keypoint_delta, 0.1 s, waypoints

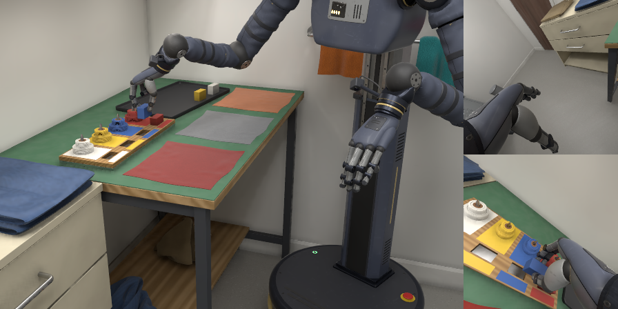R -269 499 1600, -2 100 0, -93 -2 36, 19, tips 15 29 124, 25 63 125, 7 63 125, -10 43 56, -22 42 51. L 280 483 1062, 0 100 0, 71 0 70, 96, tips 15 12 123, 21 -106 124, 4 -106 125, -13 -107 122, -28 -104 102. Base. Camera 596, 0 38 93, 100 0 0

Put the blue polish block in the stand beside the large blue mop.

R495509485488499501514500494t502520493i498490497m499489495r500499500l501499501 L500500500 B500500500
